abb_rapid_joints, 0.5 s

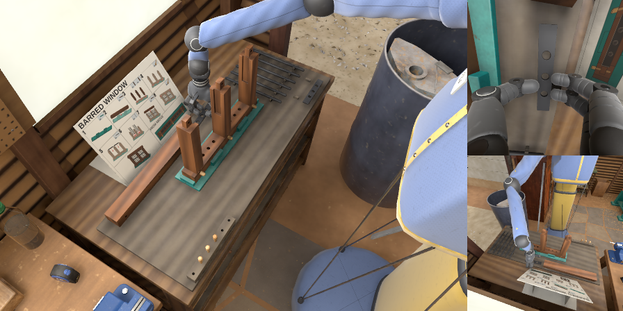R joints 60 28 -83 55 -68 -16 116, 872 -281 23, 0 1 -100, 100 -5 0, 19, tips 0 -22 159, 15 19 160, -15 21 160. Torso joints 931. Base. Camera 345 605 1239, 22 -51 -83, -91 -41 0
MoveAbsJ [60.2,28.0,-83.4,55.4,-67.9,-16.5,115.5], vmax, fine, tool0;
g_MoveTo 19.3;
Set_thumb [0.0,-21.9,159.2];
Set_index [15.2,19.0,160.4];
Set_middle [-15.2,20.7,160.3];
Set_torso [931.4];
Set_base [0.0,0.0,0.0];

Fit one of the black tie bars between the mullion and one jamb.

MoveAbsJ [60.7,28.5,-83.0,56.6,-68.9,-16.7,116.0], vmax, fine, tool0;
g_MoveTo 3.5;
Set_thumb [0.0,-10.3,152.4];
Set_index [15.2,8.6,155.1];
Set_middle [-15.2,9.8,155.9];
Set_base [-0.1,0.0,0.0];
